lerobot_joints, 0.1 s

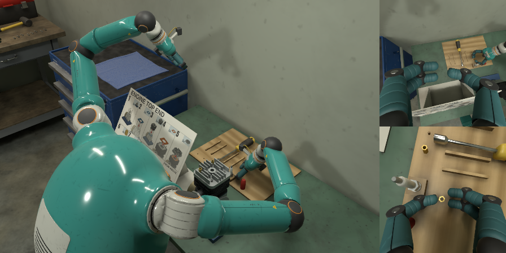R joints 81 46 -54 86 -89 72 -143, 539 -38 18, -5 49 -87, 97 22 7, 17, tips 0 -18 129, 12 17 131, -12 17 131. L joints 133 94 -65 115 -77 89 -48, 476 253 407, 56 -14 -81, -23 -97 0, 15, tips 0 17 129, 12 -16 131, -12 -16 130. Torso joints 416. Base. Camera -289 -682 1017, 52 61 -60, 76 -65 0
{"right_j1.pos": 81.0, "right_j2.pos": 45.6, "right_j3.pos": -53.9, "right_j4.pos": 86.1, "right_j5.pos": -88.8, "right_j6.pos": 72.4, "right_j7.pos": -143.2, "right_grip.pos": 14, "right_thumb_x.pos": 0.0, "right_thumb_y.pos": -17.6, "right_thumb_z.pos": 129.5, "right_index_x.pos": 11.5, "right_index_y.pos": 16.6, "right_index_z.pos": 130.6, "right_middle_x.pos": -11.5, "right_middle_y.pos": 16.6, "right_middle_z.pos": 130.6, "left_j1.pos": 132.8, "left_j2.pos": 94.0, "left_j3.pos": -64.8, "left_j4.pos": 114.9, "left_j5.pos": -76.7, "left_j6.pos": 88.8, "left_j7.pos": -48.0, "left_grip.pos": 12, "left_thumb_x.pos": 0.0, "left_thumb_y.pos": 16.7, "left_thumb_z.pos": 129.3, "left_index_x.pos": 11.5, "left_index_y.pos": -15.5, "left_index_z.pos": 130.6, "left_middle_x.pos": -11.5, "left_middle_y.pos": -15.6, "left_middle_z.pos": 130.3, "t1.pos": 416.0, "forward.pos": 0.0, "left.pos": 0.0, "turn_left.pos": 0.0}

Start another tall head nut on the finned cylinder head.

{"right_j1.pos": 81.0, "right_j2.pos": 45.9, "right_j3.pos": -53.8, "right_j4.pos": 86.6, "right_j5.pos": -88.8, "right_j6.pos": 72.5, "right_j7.pos": -142.8, "right_grip.pos": 14, "right_thumb_x.pos": 0.0, "right_thumb_y.pos": -17.9, "right_thumb_z.pos": 129.7, "right_index_x.pos": 11.5, "right_index_y.pos": 16.5, "right_index_z.pos": 131.0, "right_middle_x.pos": -11.5, "right_middle_y.pos": 16.5, "right_middle_z.pos": 131.0, "left_j1.pos": 132.8, "left_j2.pos": 94.0, "left_j3.pos": -64.8, "left_j4.pos": 114.9, "left_j5.pos": -76.7, "left_j6.pos": 88.8, "left_j7.pos": -48.0, "left_grip.pos": 12, "left_thumb_x.pos": 0.0, "left_thumb_y.pos": 16.6, "left_thumb_z.pos": 129.3, "left_index_x.pos": 11.5, "left_index_y.pos": -15.6, "left_index_z.pos": 130.6, "left_middle_x.pos": -11.5, "left_middle_y.pos": -15.7, "left_middle_z.pos": 130.3, "t1.pos": 416.0, "forward.pos": 0.0, "left.pos": -0.2, "turn_left.pos": 0.0}
